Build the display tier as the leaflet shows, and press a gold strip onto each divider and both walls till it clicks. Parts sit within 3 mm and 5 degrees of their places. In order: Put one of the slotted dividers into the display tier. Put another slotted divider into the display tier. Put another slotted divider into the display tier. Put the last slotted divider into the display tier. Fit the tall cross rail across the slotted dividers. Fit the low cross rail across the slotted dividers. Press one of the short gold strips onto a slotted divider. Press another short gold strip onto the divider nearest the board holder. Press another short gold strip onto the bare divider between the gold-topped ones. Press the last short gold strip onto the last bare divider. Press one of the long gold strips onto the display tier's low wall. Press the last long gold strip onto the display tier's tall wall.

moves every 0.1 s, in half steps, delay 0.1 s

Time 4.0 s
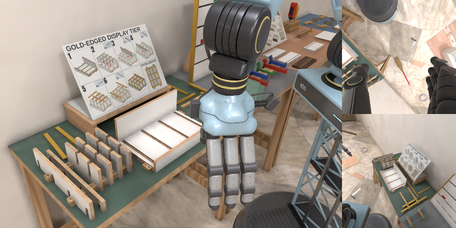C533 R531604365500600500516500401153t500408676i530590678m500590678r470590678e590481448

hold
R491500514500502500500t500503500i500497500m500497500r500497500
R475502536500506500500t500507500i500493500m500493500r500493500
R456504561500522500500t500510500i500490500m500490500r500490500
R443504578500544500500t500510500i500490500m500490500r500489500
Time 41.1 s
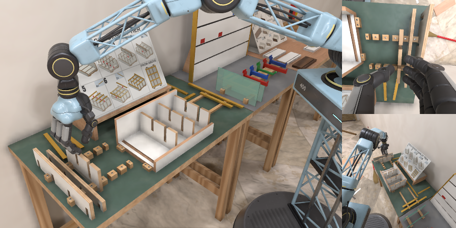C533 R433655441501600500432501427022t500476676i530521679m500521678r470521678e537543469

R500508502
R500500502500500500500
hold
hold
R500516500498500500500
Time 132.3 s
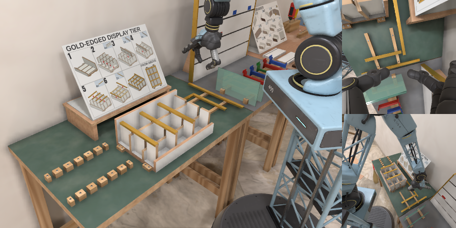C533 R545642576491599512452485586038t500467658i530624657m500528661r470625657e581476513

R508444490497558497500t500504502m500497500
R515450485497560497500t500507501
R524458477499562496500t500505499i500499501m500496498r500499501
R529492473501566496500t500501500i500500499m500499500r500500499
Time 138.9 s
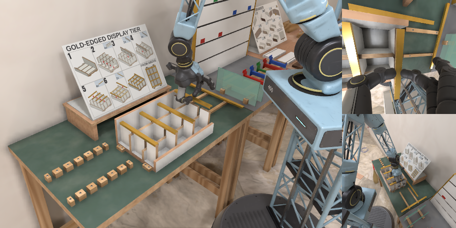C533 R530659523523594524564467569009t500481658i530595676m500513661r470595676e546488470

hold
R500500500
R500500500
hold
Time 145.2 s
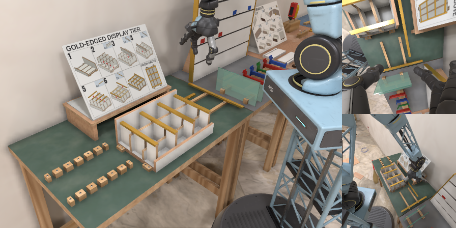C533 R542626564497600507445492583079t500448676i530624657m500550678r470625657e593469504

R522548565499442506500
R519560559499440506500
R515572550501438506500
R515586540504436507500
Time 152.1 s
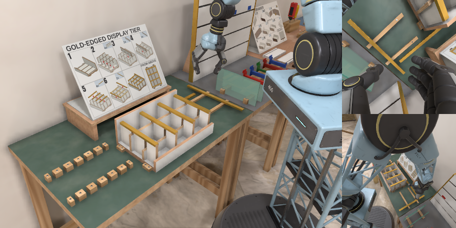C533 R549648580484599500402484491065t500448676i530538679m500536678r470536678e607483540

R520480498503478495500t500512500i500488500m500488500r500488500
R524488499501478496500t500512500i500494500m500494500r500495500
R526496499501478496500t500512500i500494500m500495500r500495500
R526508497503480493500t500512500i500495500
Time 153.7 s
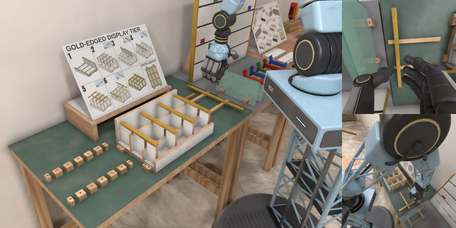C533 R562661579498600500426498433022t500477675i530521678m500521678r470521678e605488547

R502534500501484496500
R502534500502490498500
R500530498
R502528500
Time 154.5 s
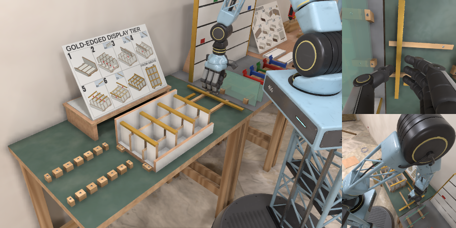C533 R562673579500600500433500426023t500476676i530522678m500522678r470522678e596496554

R500516500
R500514500
R500510500
R500506500
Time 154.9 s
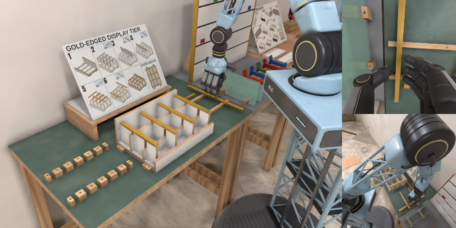C533 R562677579500600500433500426023t500476676i530522678m500522678r470522678e594499556

R500506500
hold
hold
hold
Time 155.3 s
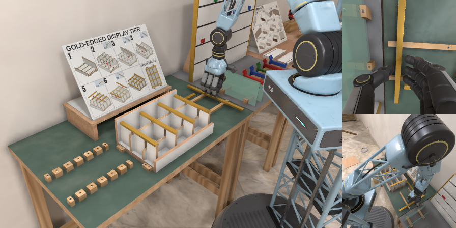C533 R562678579500600500433500426023t500476676i530522678m500522678r470522678e593500557

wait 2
R502518502
R502536502498500502500
R500538502
R500526502
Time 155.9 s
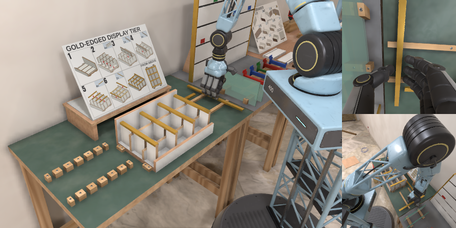C533 R562681579500600499433499426023t500476676i530522678m500522678r470522678e592503559

R502512498
hold
hold
hold
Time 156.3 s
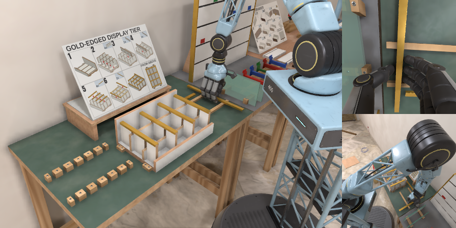C533 R562685579499600499432499426023t500476676i530522678m500522678r470522678e590505561

Rt500502500i500498500m500498500r500499500
Rt500505500i500495500m500495500r500496500
Rt500505500i500495500
R498500500t500505500i500495500m500495500r500496500
Rt500505500i500495500m500495500r500496500
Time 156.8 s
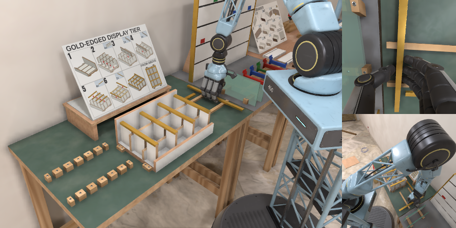C533 R562685579499600499433499426017t500479676i530519678m500518678r470519678e590505561

R500500500t500501500i500495500m500495500r500496500
Ri500499500m500499500r500501500
Rt500516493i500492497m500492497r500493497
Rt500531484i500485493m500485493r500486494
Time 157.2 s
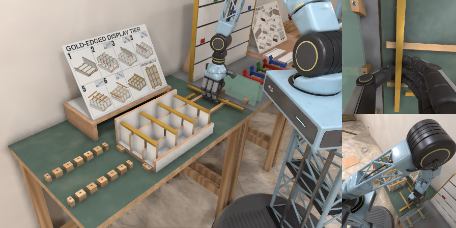C533 R562685579499600499433499426013t500479677i530515679m500516679r470517678e590505561

Rt500541475i500479490m500478490r500479491
Rt500538477i500479490m500478490r500479491
Ri500478490r500478491
hold
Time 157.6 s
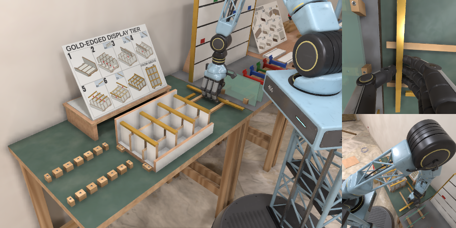C533 R562685579499600499433499426009t500483675i530515678m500516678r470516678e590505561

hold
R500480500
R500458498
R496428493
R494412481
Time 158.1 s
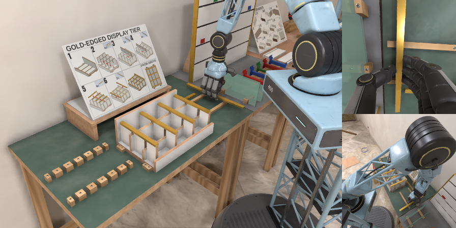C533 R562681579499600499433499426009t500483675i530515678m500516678r470516678e593502559

R483408459
R473418432
R462442410
R456464397500498498500
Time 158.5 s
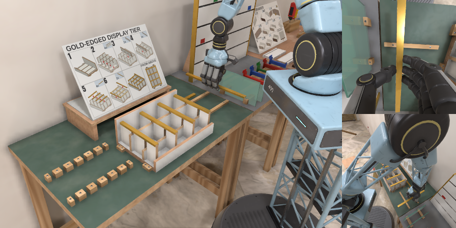C533 R559663571499600500433499426009t500483675i530515678m500516678r470516678e599488545

R455478393500486498500
R454484391500470500500
R458484388500452502500
R456484389500440502500
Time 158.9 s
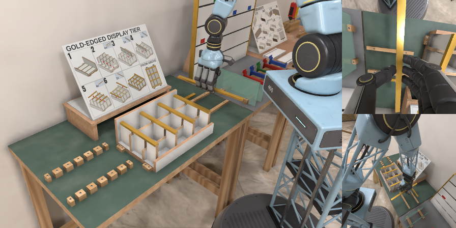C533 R550657548500600501441500419009t500483675i530515678m500516678r470516678e591481531

R456484389500434502500t500536479m500477489r500478490
R456484391500432500500
R456484391502432500500e480492463
R456484391502434502500e478494466
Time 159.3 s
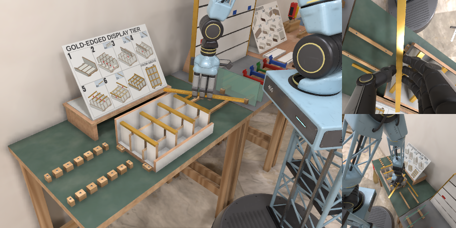C533 R541653525499600502484501401009t500483675i530515678m500515678r470516678e585477520

R456484391500434502500e476494466
R456484389500432500500e475498469
R456486389502432500500e471502471
R458486390502434500500
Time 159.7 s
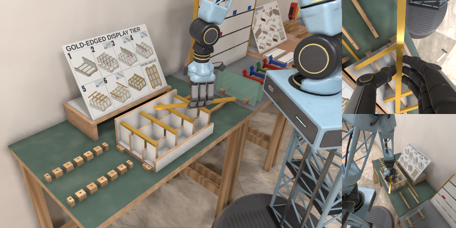C533 R531650501497600503533504406009t500483675i530515678m500515678r470516678e580476511

R470494396502442500500
R484508407500452500500
R498536443500472500500e444528497
R508564478498488500500e428542507
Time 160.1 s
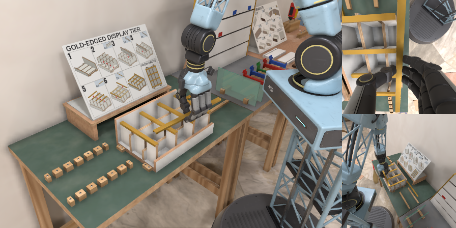C533 R525649479497600504570505428009t500483675i530515678m500515678r470516678e572477505

R510580500e419546493
R506582501e414546471
R504576499e417548464
R502560502e437540472
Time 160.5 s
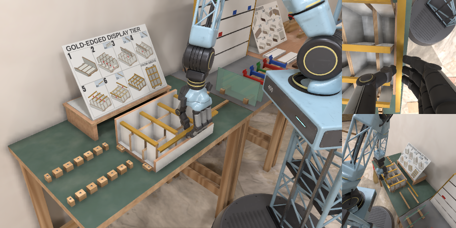C533 R526664476496600503573505432009t500483675i530515678m500515678r470516678e555486503

R502540502
R502518500
R500504500502500500500
hold
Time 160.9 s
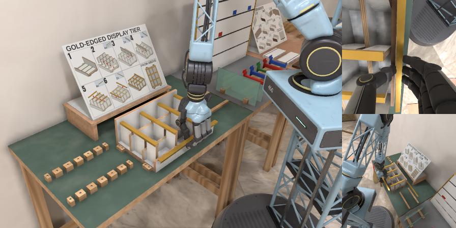C533 R526674476496600503573505432009t500483675i530515678m500515678r470516678e545493500

hold
hold
R492500510501502504500
R483502518503504505500
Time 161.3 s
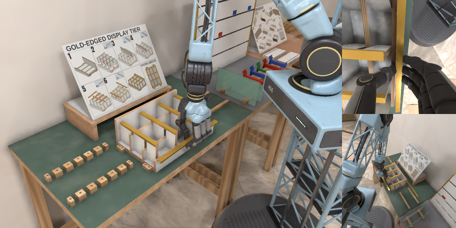C533 R526674476496600504573505432009t500483675i530515678m500515678r470516678e545493499

R487504515503504505500
R493504508
R498504502
R500506502
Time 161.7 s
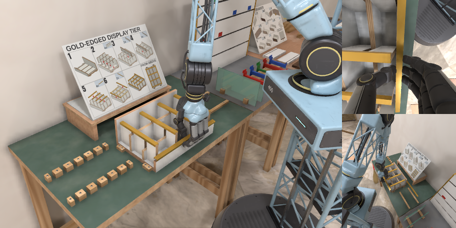C533 R524675479493600505572509431009t500483675i530515678m500515678r470516678e545494501

R500510500
R500508500
R500504500
R498502502
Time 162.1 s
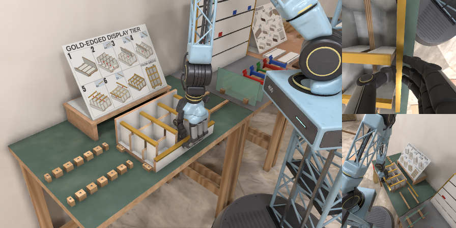C533 R524676479493600506572509431009t500483675i530515678m500515678r470516677e543496502

R497502503500500500500
R495502503
R495502503500500500500
R495504503500500498500
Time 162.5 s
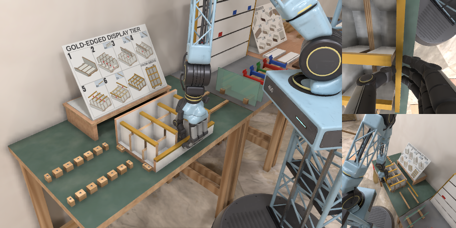C533 R524677479494600505572507431009t500482675i530514677m500515677r470515677e543496502

R497506503497500497500
R499506504497500495500
hold
R499504504500500500500
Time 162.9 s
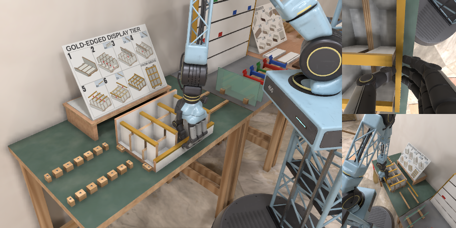C533 R523677479497600502572503431009t500482675i530514677m500515677r470515677e542496501

hold
hold
R499496504
R499488504
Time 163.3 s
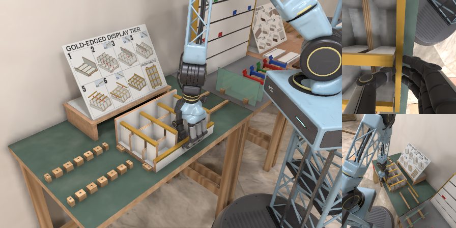C533 R523677479497600502572503431009t500482675i530514677m500515677r470515677e542496501

R499482504
R498480502
R500486500
R500494500
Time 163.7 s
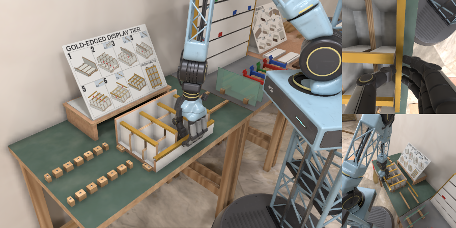C533 R523674480497600502572503431009t500482675i530514678m500515677r470515677e545494501

hold
hold
hold
R504504499
R508506500502500502500
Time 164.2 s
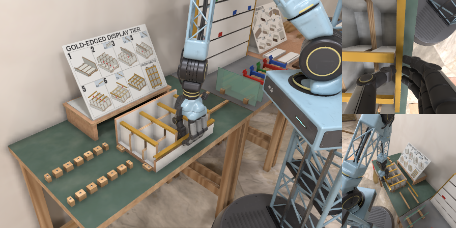C533 R523674480497600502572503431009t500482675i530514678m500515677r470515677e546493501

R506506499
R502506500
R500506502
R500506502
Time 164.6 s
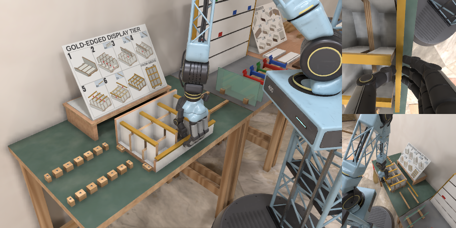C533 R524675480497600503572505431009t500482675i530514678m500515677r470515677e544494498

R500504500
R498502502
R497502505
R497502503
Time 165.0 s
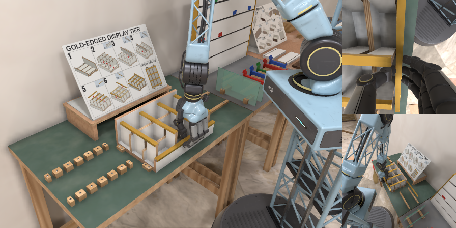C533 R524676480496600503572505431009t500482675i530514678m500515677r470515677e543494498

R497502503500500498500
R497504503497500497500
R497506503495500497500
R498506500495500495500e496510521
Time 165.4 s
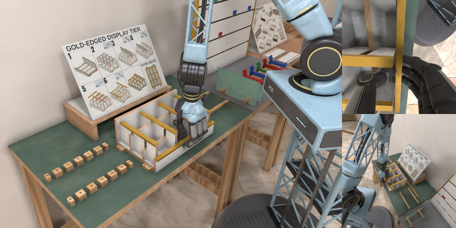C533 R524677480498600502572502431009t500483675i530514678m500515677r470515677e543495499

Re497506515
hold
R500500500
hold
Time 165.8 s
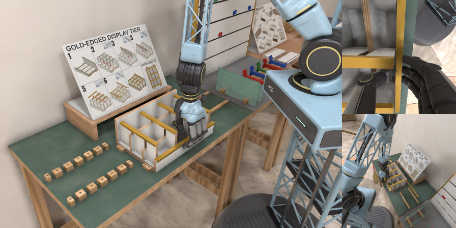C533 R524677480500600500572500431009t500482675i530514678m500515677r470515677e542496503

hold
R502500502
R503500503
R503506503
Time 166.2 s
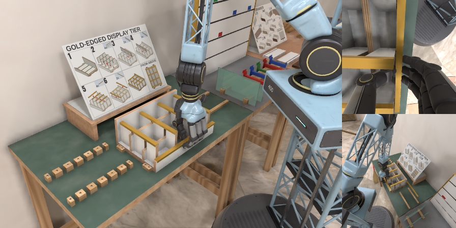C533 R524678480500600500572500431009t500482675i530514678m500515677r470515677e542496502

R500512502
R500518500
R500522500t500538477i500479491m500479491r500480492
R500522500
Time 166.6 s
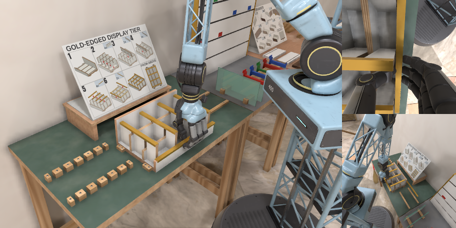C533 R524678480500600500572500431009t500482675i530514677m500514677r470515676e541497501

hold
hold
hold
R498506500
R498494500
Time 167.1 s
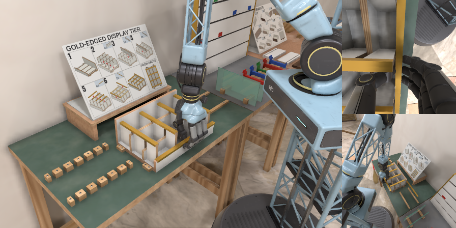C533 R524679480500600500572500431009t500482675i530514677m500514677r470515676e541497500

R498494498
R495496495
R495504495
R498512498
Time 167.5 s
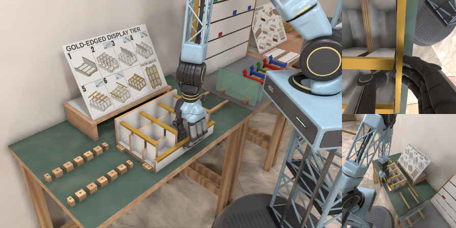C533 R524678480500600500572500431009t500483675i530515678m500515678r470516677e542497502

R500516500
R500522500
hold
R500518502
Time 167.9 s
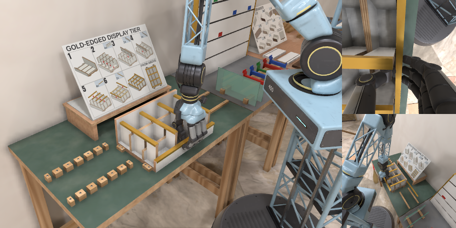C533 R524679480500600500572500431009t500483675i530514677m500515677r470515677e541497500

hold
hold
R500504500
R498492500
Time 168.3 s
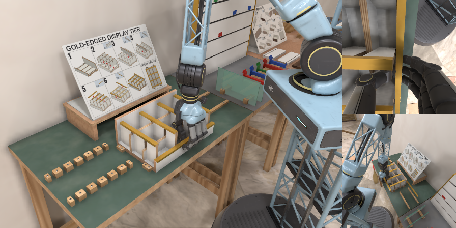C533 R524679480500600500572500431009t500483675i530514677m500515677r470515677e540497499

R500492502
hold
R500506502
R500512500
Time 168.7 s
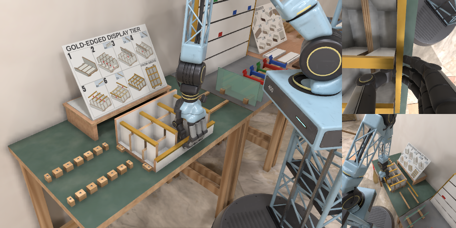C533 R524678480500600500572500431009t500483675i530515678m500515678r470516677e542496501

R500516500
R502518500
R500518500
hold
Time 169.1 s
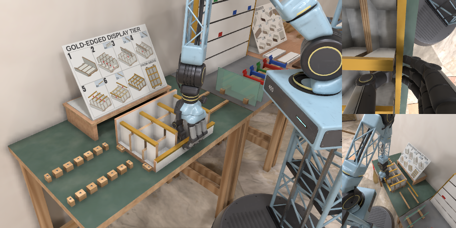C533 R524679480500600500572500431009t500483674i530515678m500515677r470516677e540497499

hold
hold
Ri500482492m500482492r500483493
hold
